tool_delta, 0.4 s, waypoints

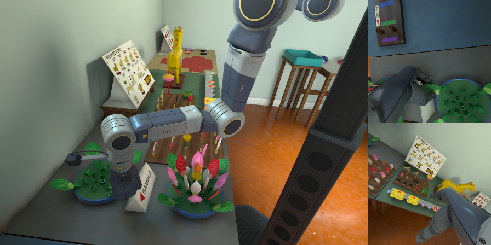R 385 204 1110, 0 100 0, -95 0 33, 96, tips 15 -12 123, 21 106 124, 4 106 125, -13 107 122, -28 104 102. L -175 504 429, -32 73 61, -34 -69 65, 3, tips 15 -37 124, 24 -54 125, 7 -56 125, -10 -41 63, -21 -39 56. Base. Camera 604, 3 53 85, 100 -5 0

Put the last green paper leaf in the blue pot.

R500500500t500500500 L516475511498508491497t502497499i499501500m500502499r500500500l500500501 B500500500
